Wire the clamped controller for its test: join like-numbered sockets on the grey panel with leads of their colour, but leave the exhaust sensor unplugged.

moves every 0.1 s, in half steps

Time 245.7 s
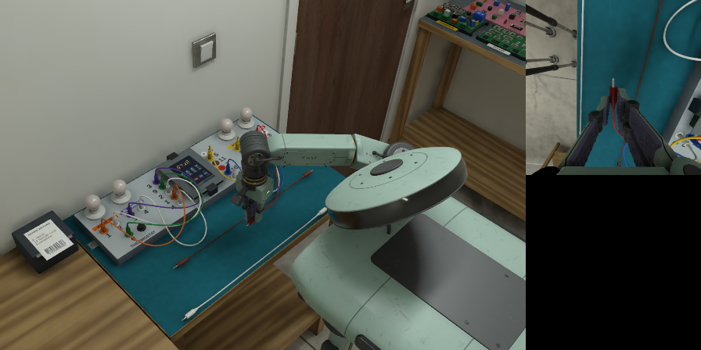C544 R507789509504600504423501564011e595741512

R483492519507554494500e471460497
R483494519507554494500e466482510
R481496520508554492500e461480510
R481496520506552492500e460488514
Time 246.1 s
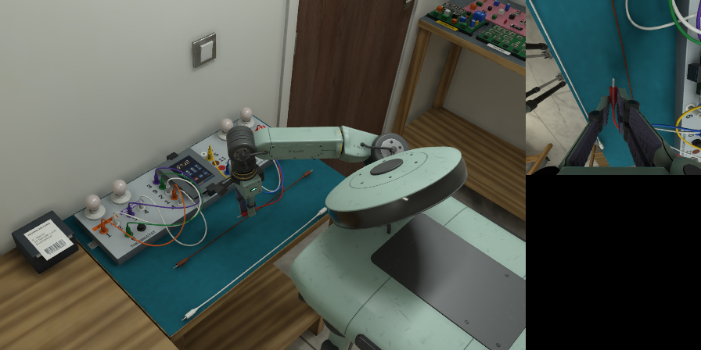C544 R503788513512599506454500589011e587735513

R481494520504554491500e458496517
R481496520503554493500e460492512
R481496520504554491500e461500516
R482494518502552490500e461504516
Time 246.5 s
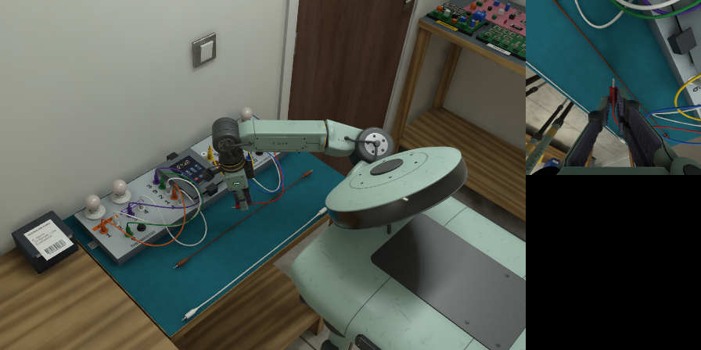C544 R499786517520598501494500600011e578734516

R482496518499552491500
R481496520499554491500
R480494522499554491500
R480496522499554491500e468504510
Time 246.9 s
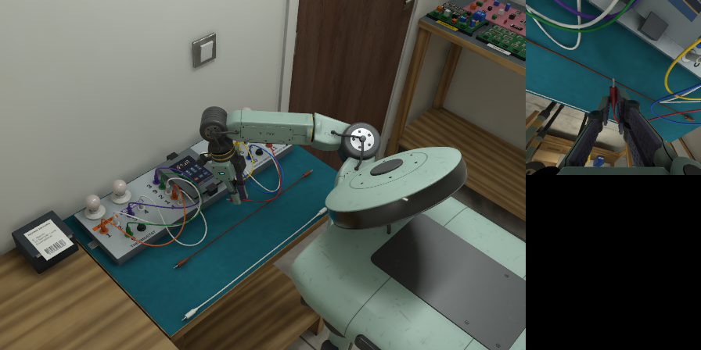C544 R495785522526596491533500594011e570732517

R480498522497554492500e471522518
R477504523497550492500e470518516
R474512526496544494500
R474520526497534497500
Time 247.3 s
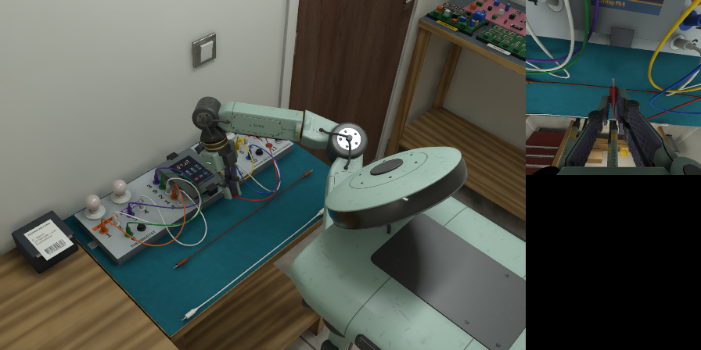C544 R490787527525594478565500576011e563735521

R476528527499522497500
R477530523501510498500
R482526516500504500500
R489516511
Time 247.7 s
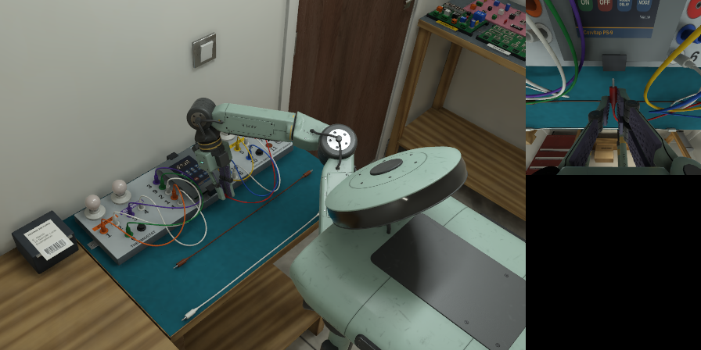C544 R486793531525594476570500571011e558739523

R493508506
R497502501
hold
hold
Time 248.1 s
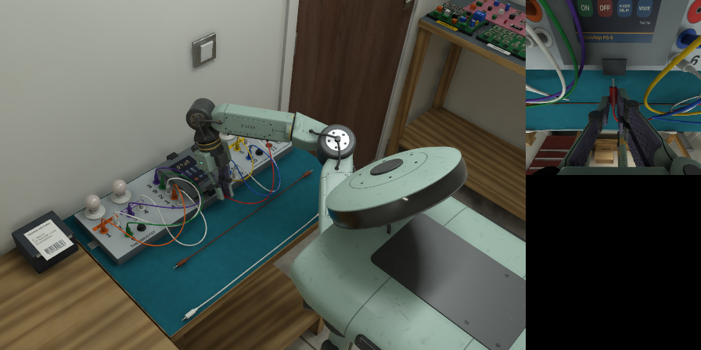C544 R485793532524594476570500571011e557739523

hold
hold
hold
hold
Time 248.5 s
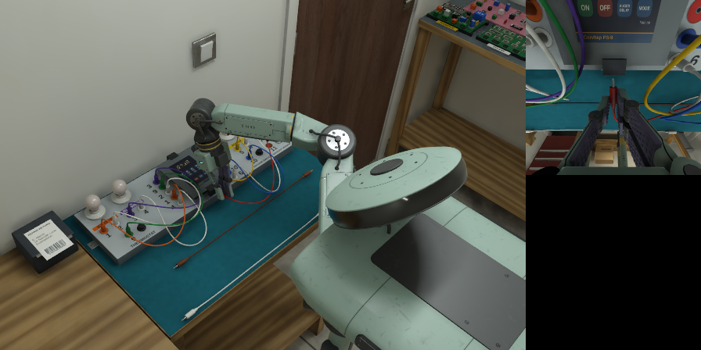C544 R485793532524594476570500571011e557739523

hold
hold
hold
R493500506
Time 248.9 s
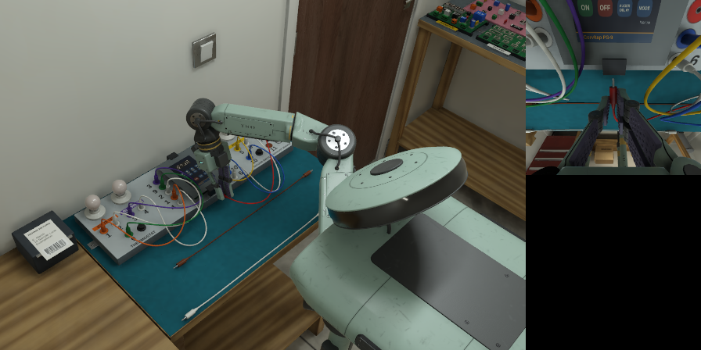C544 R485793532524594476570500571011e557739523

R488498512502500501500
R488494512506500507500
R492488508511500511500
R492486508514500514497
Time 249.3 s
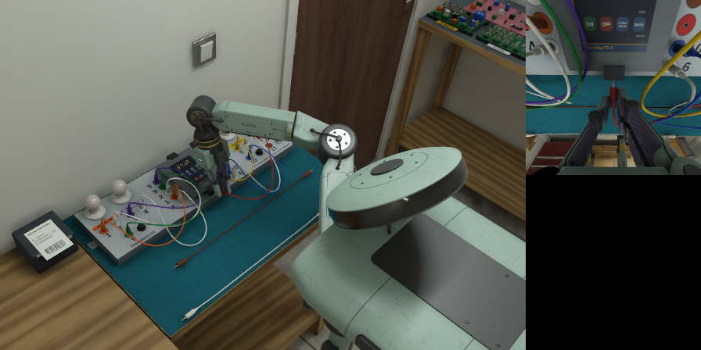C544 R483791534519596481570500571012e558739523

R490486509514500514507
R489488511514500514500
R489492511514500514500e520504500
R489494511512500514500e519518506
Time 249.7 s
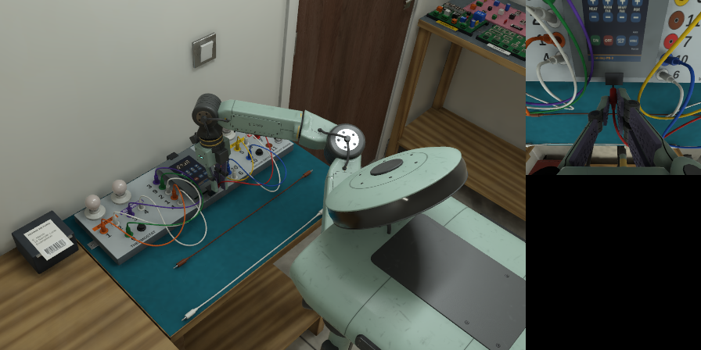C544 R481789536511599490570500571012e562737522

R492496510511500511500e515518506
R492498508508500508500
R494498504507500505490
R499484502
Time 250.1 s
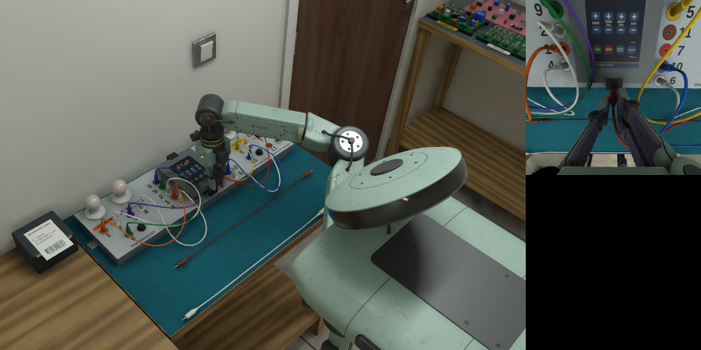C544 R479788537505600496570500571011e564739522

R502464501
R502436501
R501416507500498500500
R507422535498486499500
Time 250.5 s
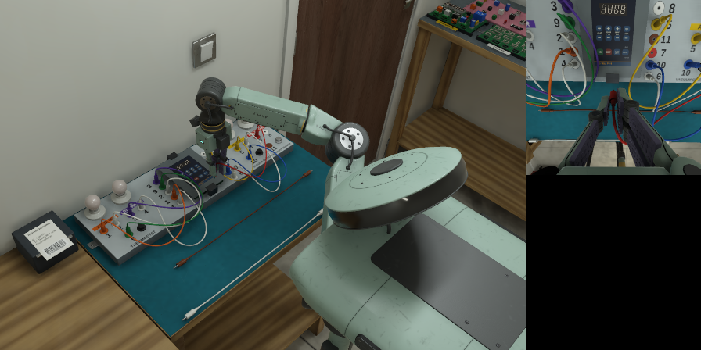C544 R480774539504600496569500573011e563734520

R515444567495474496500
R522476594496466494500
R525496606497460492500
R528508609499458493500
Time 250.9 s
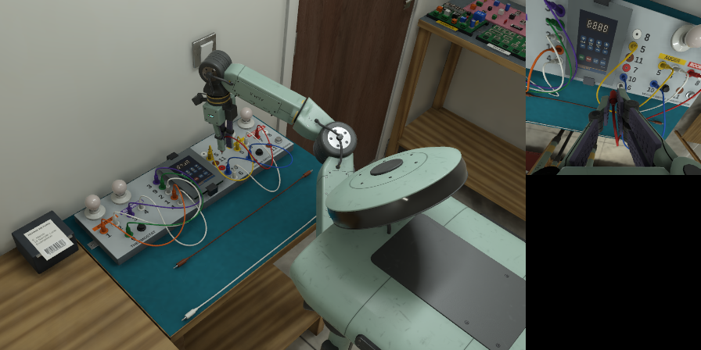C544 R485768559509599494547501588011e556735521

R525520601499460493500
R519546575500470496500
R509570545502484496500
R503584519
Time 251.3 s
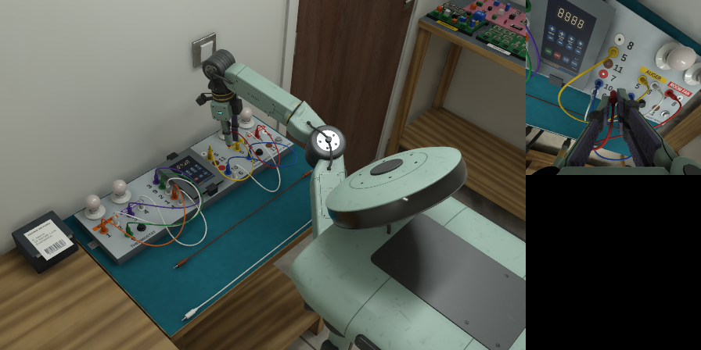C544 R488779573513599495531500595011e551741524

R496580500501506498500
R485554485500524500500
R476524475499536502500
R477508473500534500500
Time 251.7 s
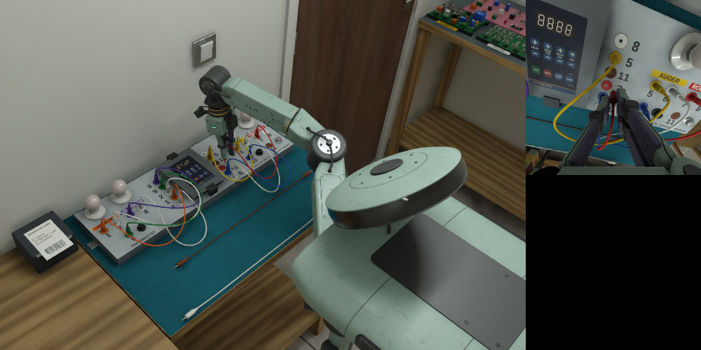C544 R485789570512599493545500589011e552746526

R482502480500526500500
R491500490500516500500
R495500496
hold
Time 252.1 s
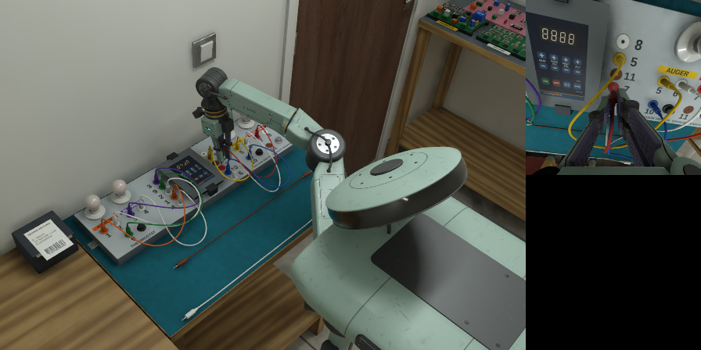C544 R483789567512599492557500582011e551746526

hold
hold
hold
hold
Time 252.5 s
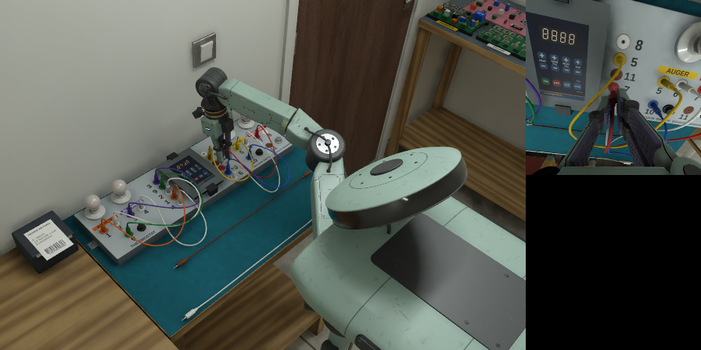C544 R483789567512599492557500582011e551746526

hold
hold
hold
R502504501
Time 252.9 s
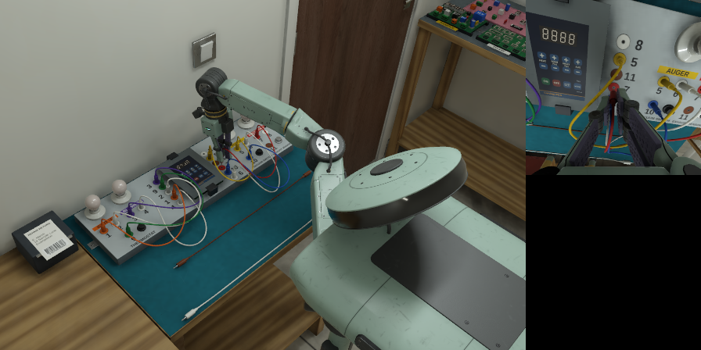C544 R483789567512599492556500583011e551746526

R502510501
R500514500
R500514500
R500510500
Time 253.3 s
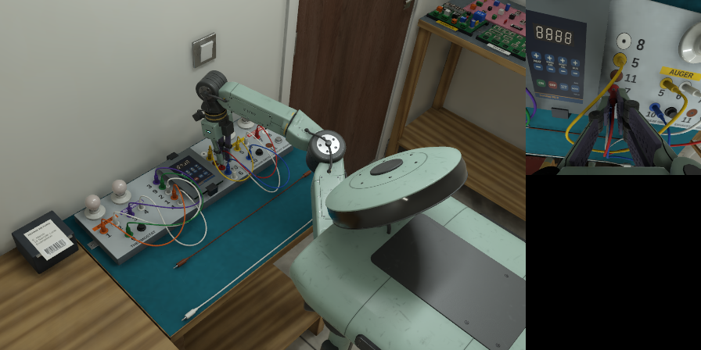C544 R483792567512599492556500583011e552747527

R500510500
R499510502
R500514500
R500518500
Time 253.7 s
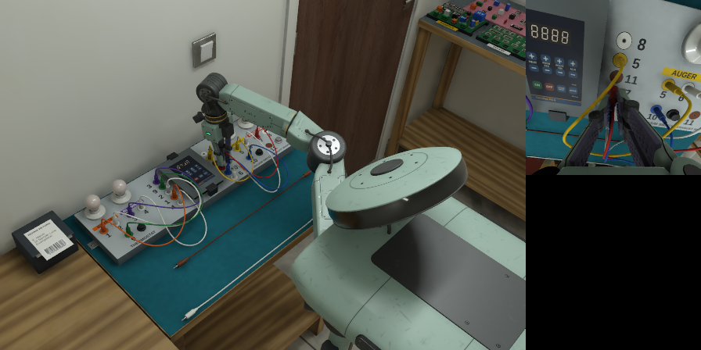C544 R483794567512599492556500583011e552748527

R500528500
R500532500
R499530502
hold
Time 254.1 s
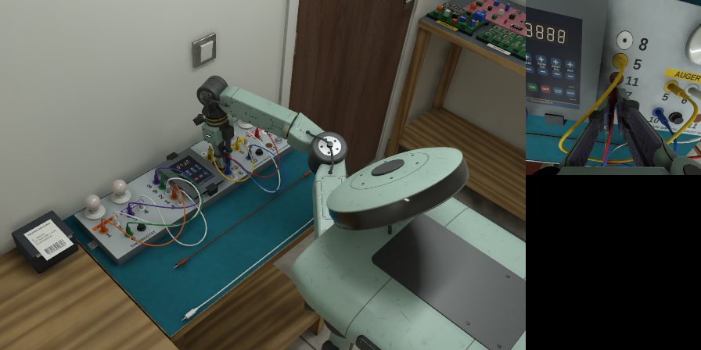C544 R483796567511599493556500583011e553749527

hold
R499512502
R499502502
R500498500
R500494500
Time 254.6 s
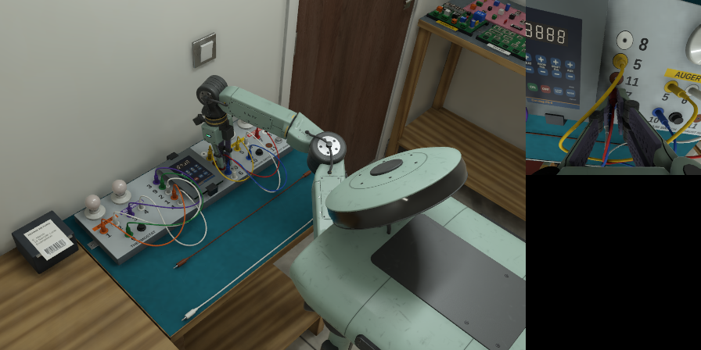C544 R483796567512599492556500583011e553749527

hold
hold
R500494500500500500510
R500494500500500500507
hold
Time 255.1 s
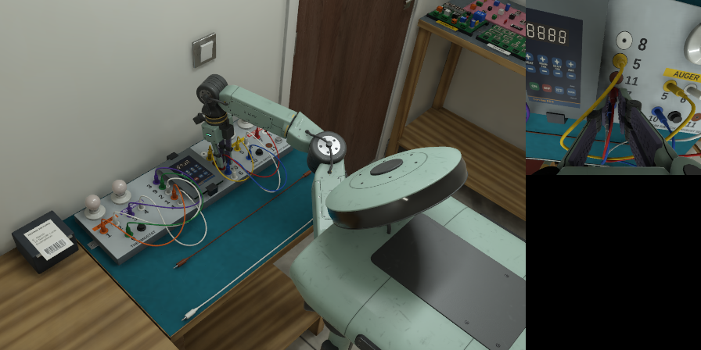C544 R483795567512599492556500583018e553749527

hold
R500492500
R500476500
R501454498
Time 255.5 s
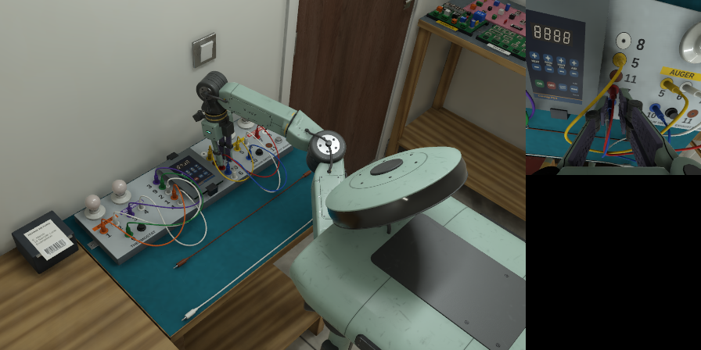C544 R483791567512599492556500583018e552748527

R505438493
R520428484500506500500
R539428473502514501500
R558446465502528501500
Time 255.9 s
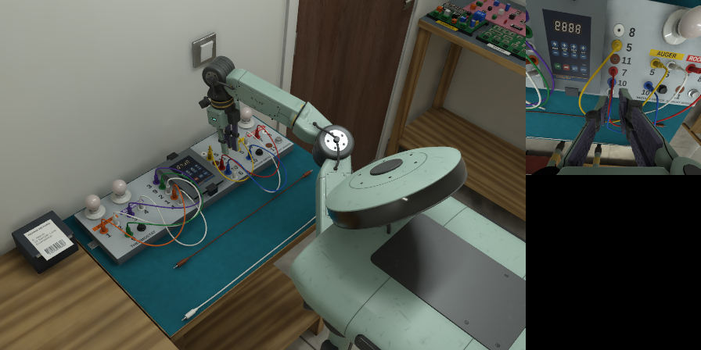C544 R489776563511599492562499578018e556740524

R567480463501542503500
R574504463501552503500
R577510465501554503500
R576508462501556503500
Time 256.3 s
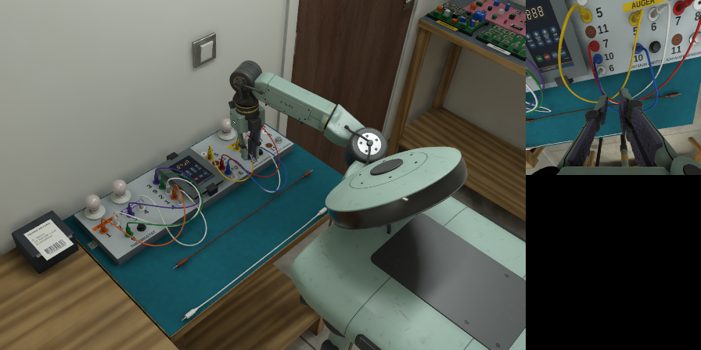C544 R504776555505599491587500550018e575737519

R577510461502556501500e594498461
R576510462504556502500e590516466
R575510466504554502500e587518463
R577510467502554501500e580516458
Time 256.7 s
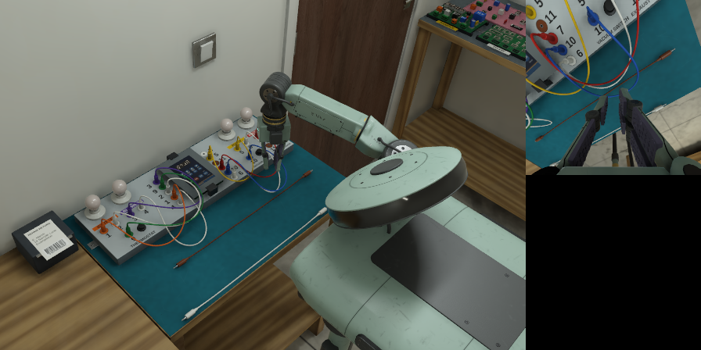C544 R521778547501600494599500512018e595738510

R575510464502554501500e577512450
R575510464503556499500e574506442
R575508464503554499500e568508441
R575508466503554499500e563508437
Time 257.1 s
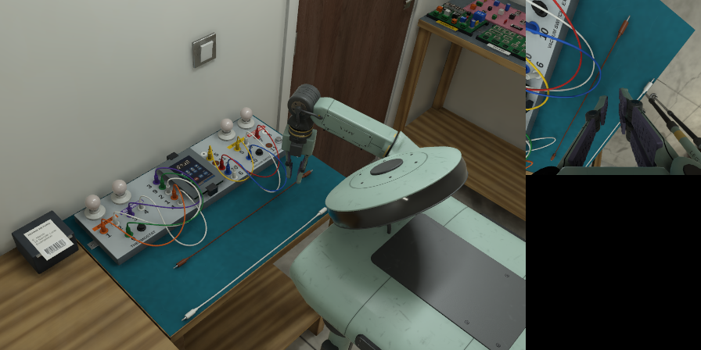C544 R537780539498600497596501471018e612740498

R574510468503554497500e557500431
R572516467503552497500
R568528467501548498500
R556542475501538498500
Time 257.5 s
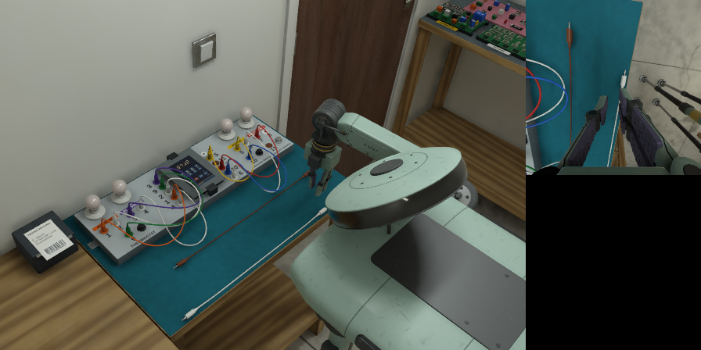C544 R552784532499600500578501437018e624741482

R537558485501526498500
R521558491501516498500
R509544495
R503526499
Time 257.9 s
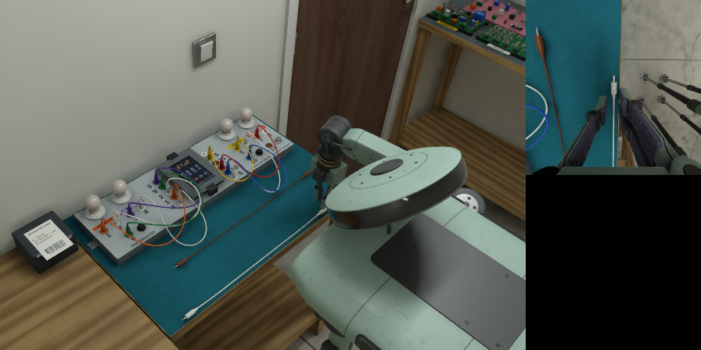C544 R556795530500600500571500430018e628744476

R500512500
R499504502
hold
hold
hold
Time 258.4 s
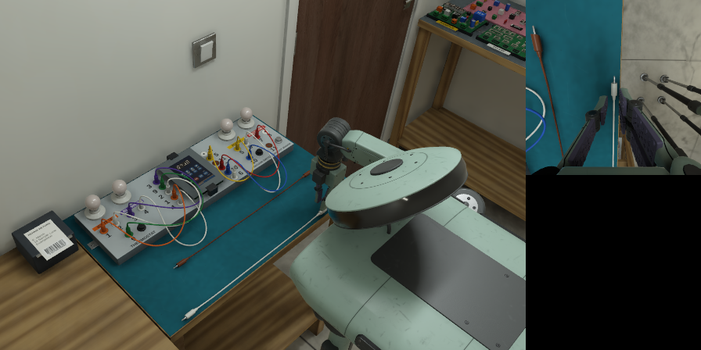C544 R556796530500600500571500430018e628745477

R499510497
R499524497
R499532497
R499534497
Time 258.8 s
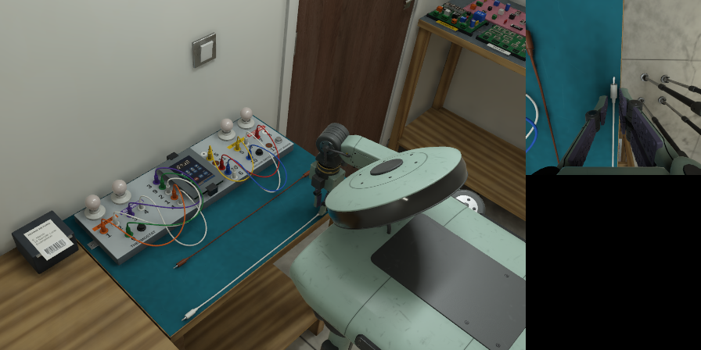C544 R556800530500600500572500430018e629747477

R499530497500502500500
R501522498
R500514500500500500500
R500508500500500500492
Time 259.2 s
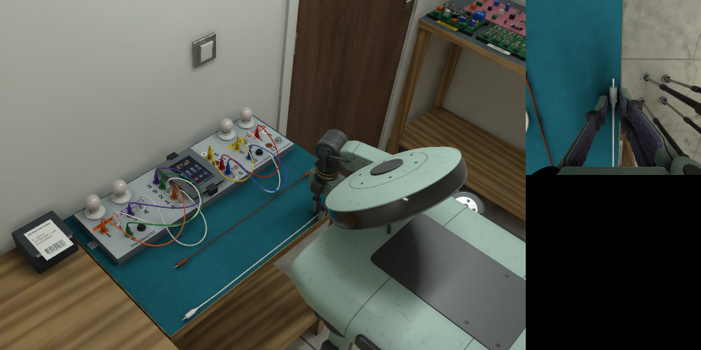C544 R556805530500600500571500430018e629749477

hold
R500502500
hold
R500498500
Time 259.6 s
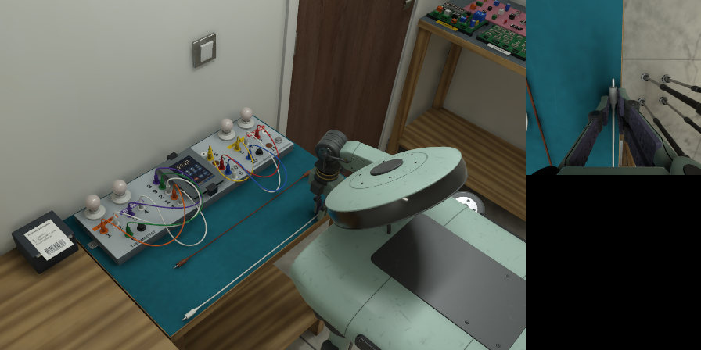C544 R556806530500600500571500429012e629749477

R500486500500498500500
R503468503500496500500
R512452514497486503500
R523444527494474504500
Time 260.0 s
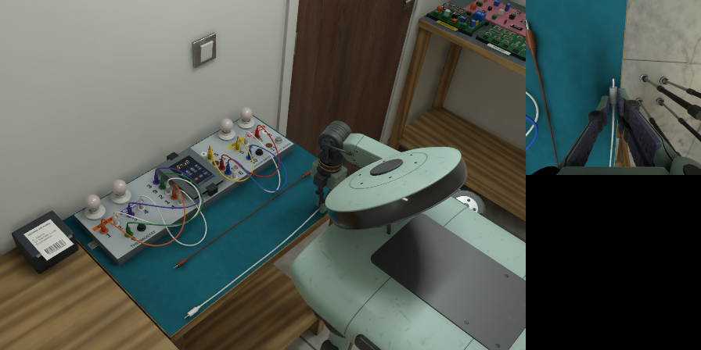C544 R557800531499600499574500433011e629747477

R536456539493462506500
R543472548491452505500
R547482554490446504500e490504524
R544486555490448504500e482492527
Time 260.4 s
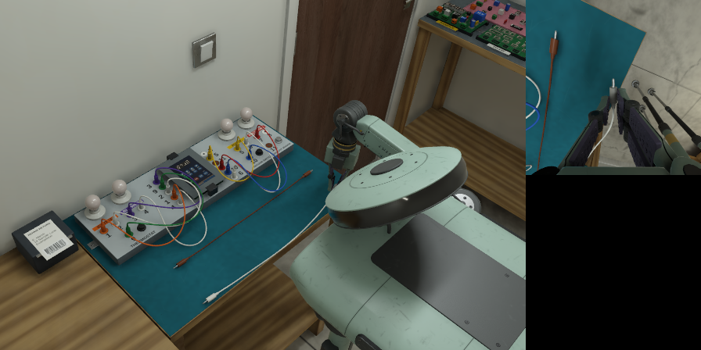C544 R567792542496599490594500466011e628749481

R539488557490446502500e477490534
R526490556489446500500e467480543
R508492560489446500500e455480557
R488494564490446498500e445492570
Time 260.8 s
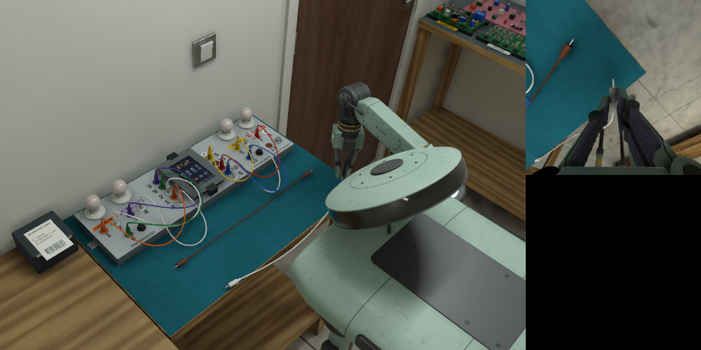C544 R571790555500598481600501505011e621746490

R466500566491448496500e431482573
R448502567491446496500e415480579
R435502568491446496500
R430506569492448494500
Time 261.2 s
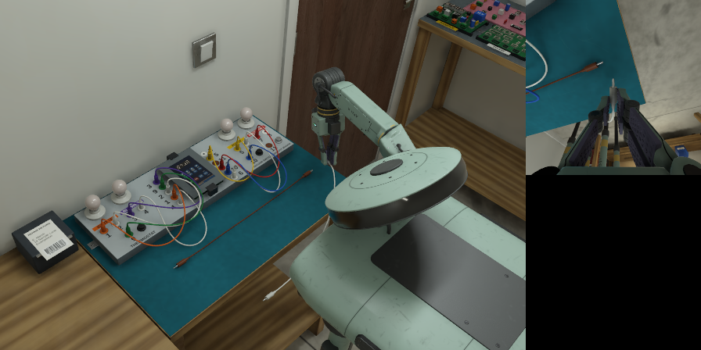C544 R560790569511596475590501543011e604745507

R428512570492448492500e388494571
R431516567492454492500e387494557
R445518555496466494500
R459522541499478497500
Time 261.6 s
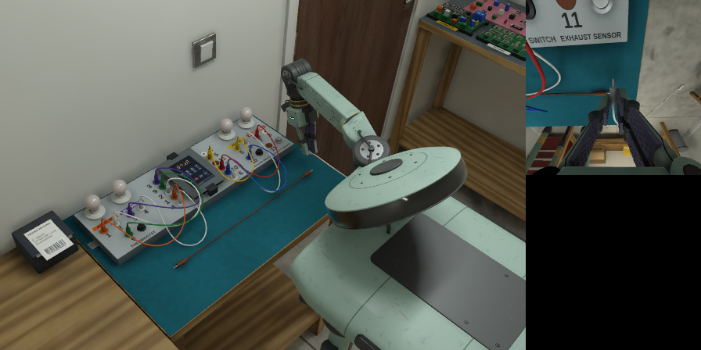C544 R547793582523594474574501568011e581745520

R470526531501488498500
R473528523501492498500
R479526519
R488518512
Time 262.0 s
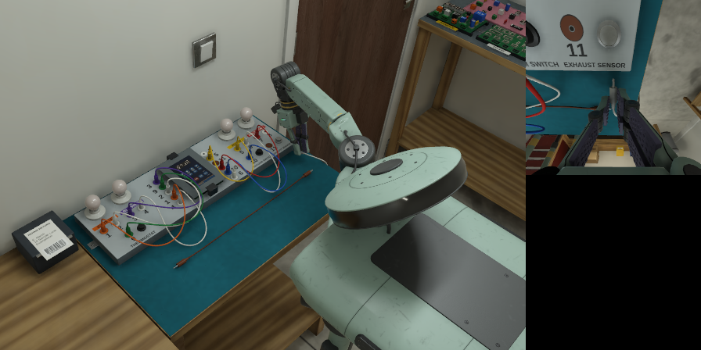C544 R542799587525594475570501571011e573749524

R496508505
R497502501
hold
hold
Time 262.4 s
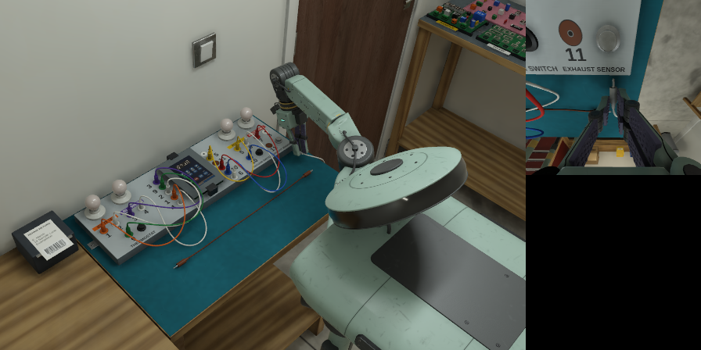C544 R542799588525594476570500571011e572750525

hold
hold
hold
hold
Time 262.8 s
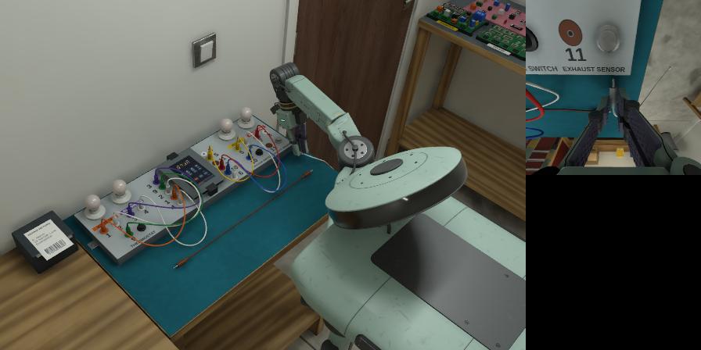C544 R542799588524594476570500571011e572750525

hold
hold
hold
hold
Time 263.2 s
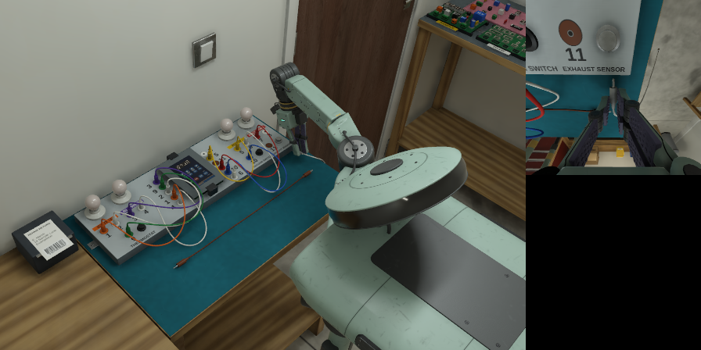C544 R542799587524594476570500571011e572750525

hold
hold
hold
hold
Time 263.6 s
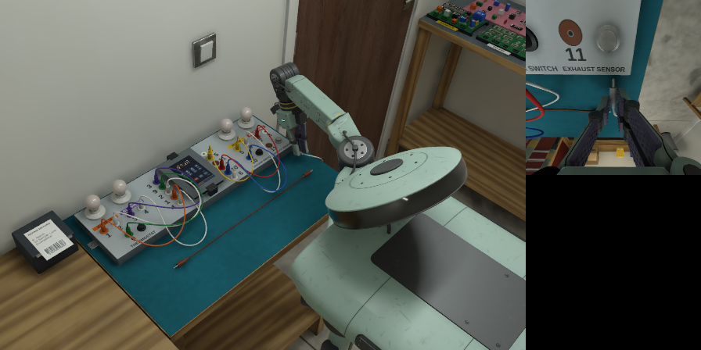C544 R542799587524594476570500571011e572750525

hold
hold
hold
hold
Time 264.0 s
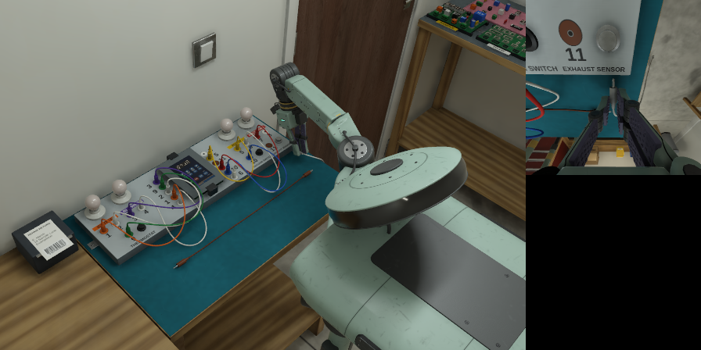C544 R542799587524594476570500571011e572750525

hold
hold
hold
hold
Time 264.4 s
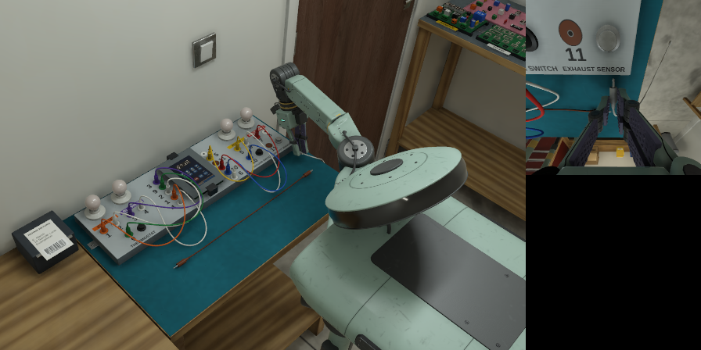C544 R542799587524594476570500571011e572750525

hold
hold
hold
hold
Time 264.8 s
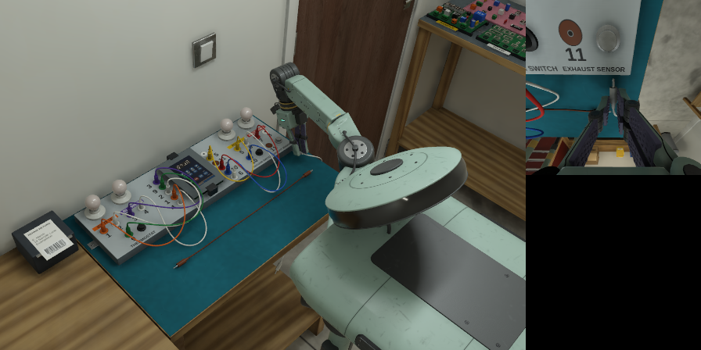C544 R542799587524594476570500571011e572750525

hold
hold
hold
hold
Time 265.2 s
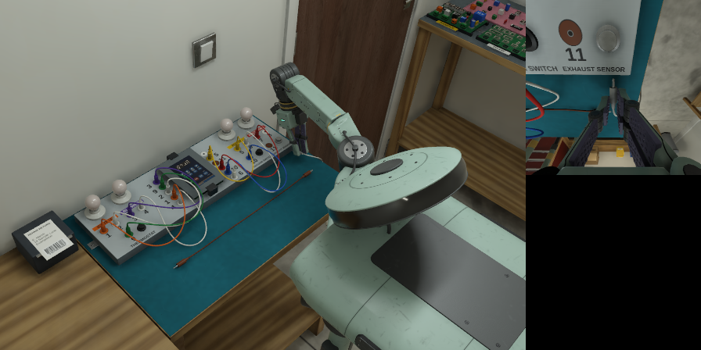C544 R542799587524594476570500571011e572750525

hold
hold
hold
R493500506502500501500
